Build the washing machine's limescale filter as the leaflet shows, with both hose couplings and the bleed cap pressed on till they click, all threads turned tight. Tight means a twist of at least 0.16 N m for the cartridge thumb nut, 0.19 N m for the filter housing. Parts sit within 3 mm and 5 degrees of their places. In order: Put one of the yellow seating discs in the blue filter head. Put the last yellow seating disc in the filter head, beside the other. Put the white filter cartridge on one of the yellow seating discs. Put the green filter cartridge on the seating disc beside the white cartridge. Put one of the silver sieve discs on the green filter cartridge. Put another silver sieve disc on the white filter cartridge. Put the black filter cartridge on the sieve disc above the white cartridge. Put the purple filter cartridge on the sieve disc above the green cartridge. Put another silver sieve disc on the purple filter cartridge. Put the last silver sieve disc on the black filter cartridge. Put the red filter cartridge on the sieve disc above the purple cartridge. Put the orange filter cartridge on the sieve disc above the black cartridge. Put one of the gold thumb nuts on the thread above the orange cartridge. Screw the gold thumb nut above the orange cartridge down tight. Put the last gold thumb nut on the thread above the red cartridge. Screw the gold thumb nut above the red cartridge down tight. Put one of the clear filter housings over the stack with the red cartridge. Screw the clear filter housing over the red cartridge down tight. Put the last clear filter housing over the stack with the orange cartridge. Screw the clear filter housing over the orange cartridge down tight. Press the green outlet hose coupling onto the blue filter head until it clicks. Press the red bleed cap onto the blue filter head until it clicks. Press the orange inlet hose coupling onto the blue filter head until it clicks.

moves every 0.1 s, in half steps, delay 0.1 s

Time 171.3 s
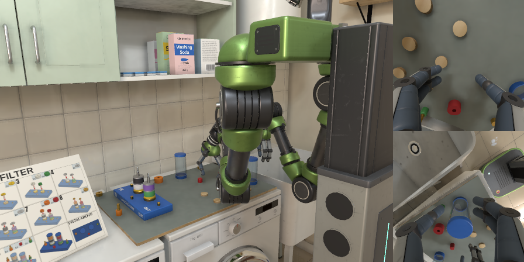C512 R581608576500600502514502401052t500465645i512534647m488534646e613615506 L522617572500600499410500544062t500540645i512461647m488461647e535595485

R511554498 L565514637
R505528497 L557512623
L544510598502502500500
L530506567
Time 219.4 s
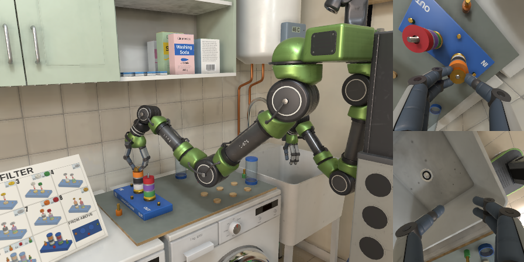C512 R620615604501600500514500401052t500465645i512534647m488534646e655616529 L439598540501600500404501529017t500518644i512482646m488485645e516587493

L500494498t500475488i500523490m500518492
L500492498502498502500t500491497i500508498m500506498
L500492498502478502500t500501500i500499500m500499500
L501492496502454502500t500502500i500498500m500498500
L503494496500434502500t500503500i500498500m500498500
L503494496500422500500t500504500i500497500m500497500
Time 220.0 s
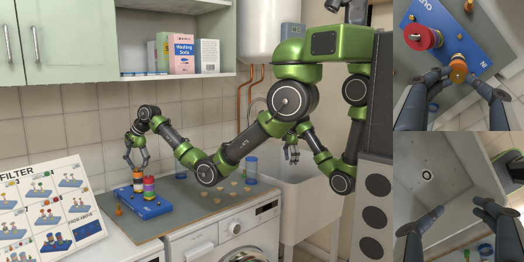C512 R620615604501600500514500401052t500465645i512534647m488534646e655615529 L439598540500600500401500516023t500521645i512479647m488481646e517586494

L502496498500420500500t500506500i500495500m500493500
L502498498500422500500t500507501m500492500
L502498498500442502500t500504501m500494500
Lm500498500
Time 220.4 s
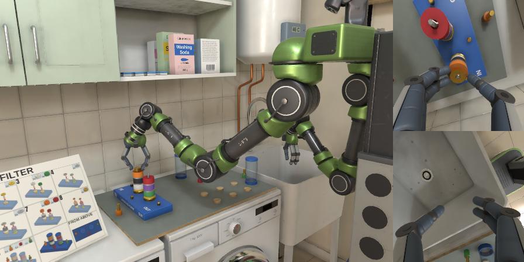C512 R620615604501600500514500401052t500465645i512534647m488534646e655615529 L439597540500600501403500475035t500527645i512475647m488475646e516583498

hold
hold
hold
hold
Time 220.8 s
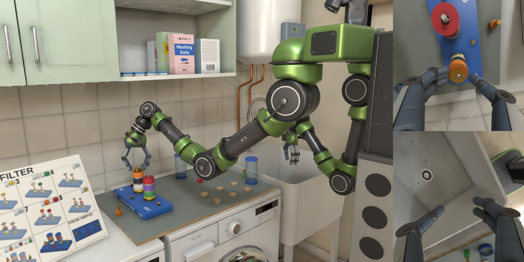C512 R620615604501600500514500401052t500465645i512534647m488534646e655615529 L439597540499600500406500465037t500528646i512474647m488474646e516583498

L502500498500476498500t500496500i500504500m500504500
L502502498500452498500t500495500i500505500
L502502498500430500500t500495500i500505500m500504500
L502500498500426500500t500495500i500505500m500504500
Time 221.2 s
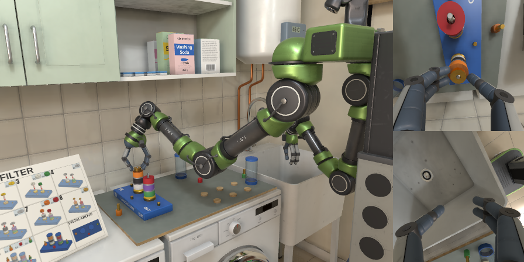C512 R620615604501600500514500401052t500465645i512534647m488534646e655615529 L439598540500600501414501449029t500524646i512478647m488477646e515580500

L502500498500442502500t500495500i500505500m500504500
L503498496t500499500i500505500m500504500
Lt500501500i500505500m500504501
Li500500499m500504501
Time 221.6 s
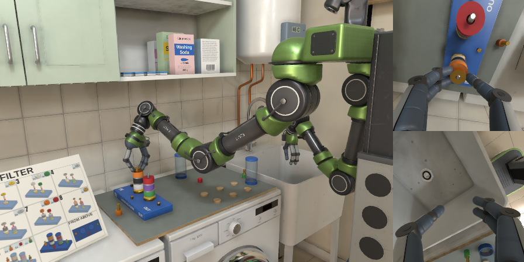C512 R620615604501600500514500401052t500465645i512534647m488534646e655615529 L439598540499600500429500429024t500522646i512482647m488481647e513577502

L502498498t500492498i500505499m500504499
Lt500478491i500515494m500514494
Lt500472487i500521492m500519491
hold
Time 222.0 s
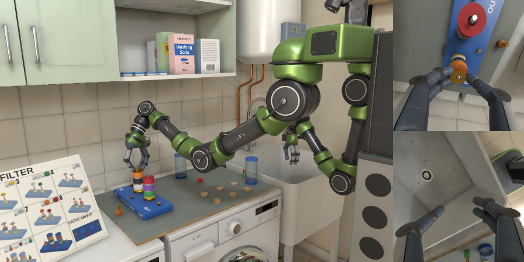C512 R620615604501600500514500401052t500465645i512534647m488534646e655616529 L439598540500600500430500429019t500519645i512483646m488482646e513577502

Lt500473486i500522490m500522490
L502498500500504500500t500470484i500525488m500525488
L502502500500524500500t500467482i500527487m500527487
L500506500500546500500
L500508500500564500500
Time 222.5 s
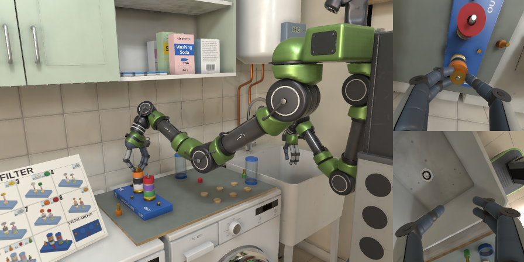C512 R620615604501600500514500401052t500465645i512534647m488534646e655615529 L439598539500600500424500435018t500519644i512484646m488483646e514578501

L500510502500574500500t500468482i500527487
L502510502500578500500
L502510502500580502500
L502510502500580502500
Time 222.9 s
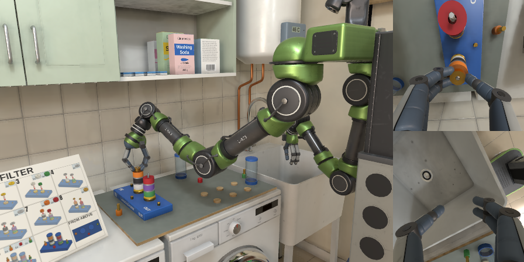C512 R620615603500600500514500401052t500465645i512534647m488534646e655615529 L439599540500600501407501463018t500519644i512484646m488483646e516583498

L502508502500576502500
L502502502500558500500
L502496502500540500500
L502494502500546500500
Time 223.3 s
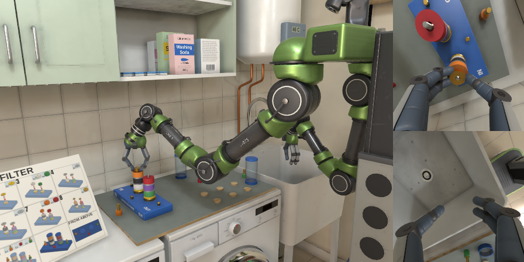C512 R620615604500600500514500401052t500465645i512534647m488534646e655615529 L439599540500600500400500498019t500519644i512483646m488484646e517586495

L502494500500560502500i500530486m500523489
L502494498500556502500
Lt500469483i500532484m500521490
hold
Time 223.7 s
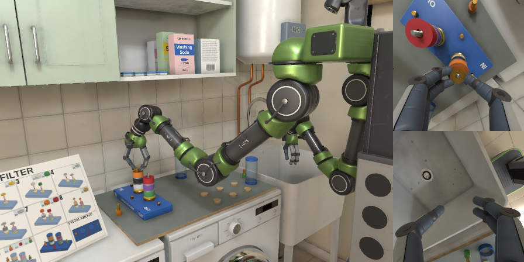C512 R620615604501600500514500401052t500465645i512534647m488534646e655616529 L440598541500600500403500524017t500518644i512481647m488487645e517587493

hold
hold
L499496496
Lm500518491
hold
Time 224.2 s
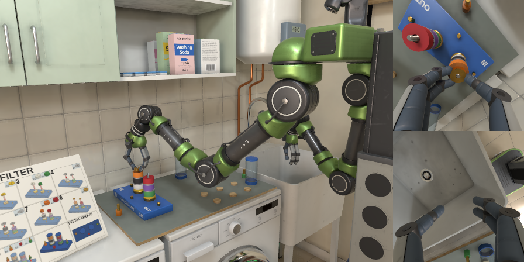C512 R620615604500600500514500401052t500465645i512534647m488534646e655616529 L440598541500600500404500528017t500518644i512481647m488487645e517587493

Lt500476489i500526489m500514494
L499494496t500491497i500509497m500505498
L499492496t500501500i500499500m500499500
L499490496t500502500i500498500m500498500
L503484496t500503500i500498500m500497500
L511468508500504500500t500504500i500497500m500497500
L522454525500508500500t500513501i500490500m500485500
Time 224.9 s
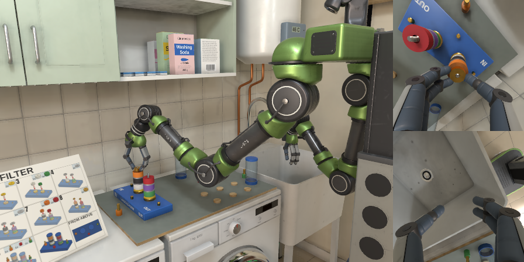C512 R620615604501600500514500401052t500465645i512534647m488534646e655615529 L439597540500600500404500529024t500521644i512477647m488483646e516586493

L544456558500514500500t500510501m500485500
L565468586500520500500t500508501i500493500m500488501
L581484608500524500500
L589492617500526500500i500500499
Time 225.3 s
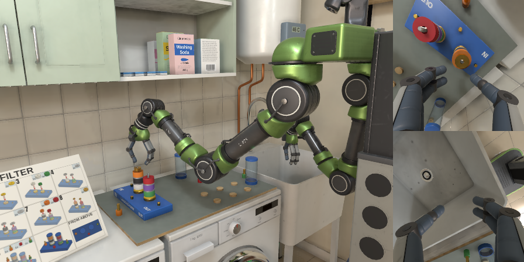C512 R620615604501600500514500401052t500465645i512534647m488534646e655615529 L446592549500600500407500536045t500531645i512468647m488469646e518584499

L593498620500528500500
L592500622500528500500
L592500622502528500500
L592500622502528498500
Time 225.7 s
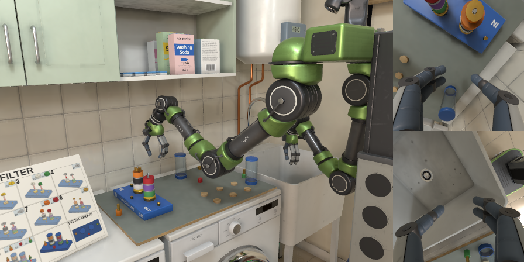C512 R620615604501600500514500401052t500465645i512534647m488534646e655615529 L459591567500600499413500549046t500532645i512469646m488469647e525583507

L593500620502528498500
L591500620500528498500
L591502620500528500500
L591504620500528500500
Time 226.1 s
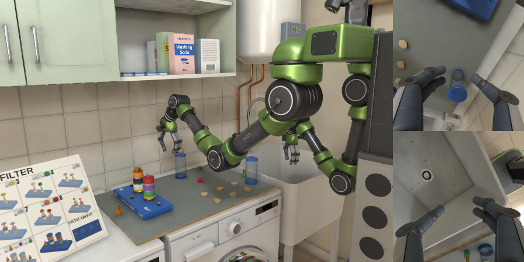C512 R620615604501600500514500401052t500465645i512534647m488534646e655615529 L473592586500600500421500561046t500532645i512469646m488469647e530579515

L591512620502528500500
L587524617502526500500
L583548608502524500500
L576572599502522500500
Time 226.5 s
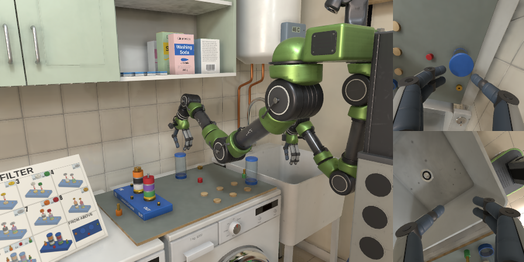C512 R620615604501600500514500401052t500465645i512534647m488534646e655616529 L487594604500600500430500572046t500532645i512469646m488469647e537574523

L570590591502522500500
L565600584502520500500
L562600579502520500500
L557594572502518500500
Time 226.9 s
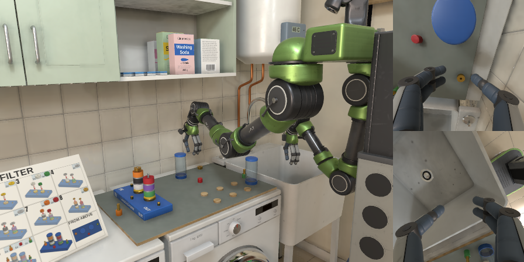C512 R620615604500600500514500401052t500465645i512534647m488534646e655616529 L498607618500600499439500579046t500532645i512469646m488469647e542571528

L546578558502514500500
L535556541502510500500
L520534522
hold
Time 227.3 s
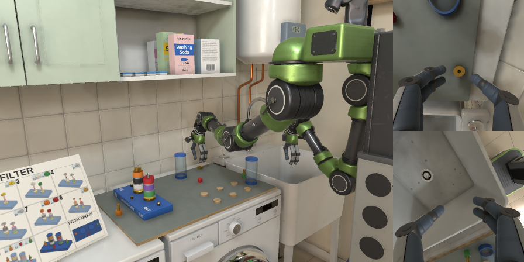C512 R620615604500600500514500401052t500465645i512534647m488534646e655616529 L505620628500600500445500584046t500532645i512469646m488469647e544566532

hold
hold
hold
hold
L500498498
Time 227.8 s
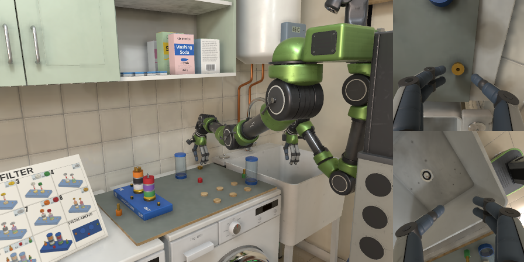C512 R620615604500600500514500401052t500465645i512534647m488534646e655616529 L506621628500600500446500584046t500532645i512469646m488469647e544566532

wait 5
L499498496
hold
hold
L499518496t500495500i500504500m500505500
L499536494
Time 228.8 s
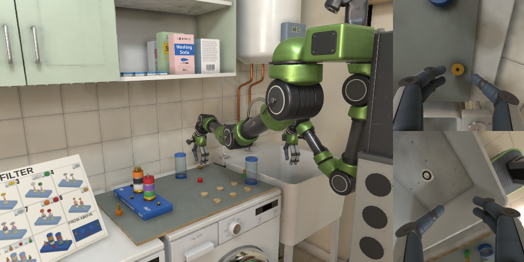C512 R620615604500600500514500401052t500465645i512534647m488534646e655615529 L505621629500600500446500584046t500532645i512469646m488469647e544566532

L499546494i500504500m500505500
L501542494t500495500i500504500m500505500
L501530496t500495500i500504500m500505500
L501518496i500504500m500505500
